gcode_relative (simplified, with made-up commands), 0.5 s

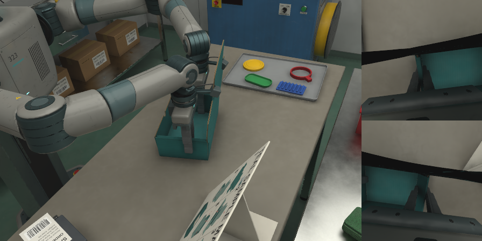R 694 -117 899, 0 0 -100, 4 -100 0, 24. L 684 105 865, 0 0 -100, 3 -100 0, 9. Base. Camera 910 -790 1580, -25 73 -64, 96 25 -10

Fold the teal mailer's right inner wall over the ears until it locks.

T1 G91 G1 X-0.1 Y-4.8 Z-25.2 A-0.2 B0.2 C-0.3 S15.9
T2 G91 G1 X-0.4 Y0.1 Z0.3 A0.0 B0.0 C0.0 S7.1
